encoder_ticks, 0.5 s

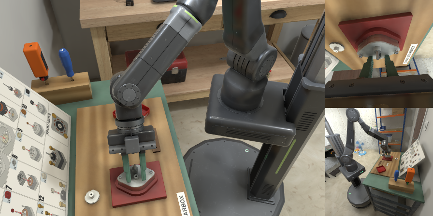R joints -53 34 90 42 44 94, 322 443 931, -20 52 -83, -93 -36 0, 26. Torso joints 435. Base. Camera 178 780 1564, 15 -67 -73, -98 -22 0
1445,2437,3076,2532,2550,3113,26,435,0,0,2048

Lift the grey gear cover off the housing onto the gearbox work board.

1444,2433,3076,2528,2554,3118,0,435,0,0,2048
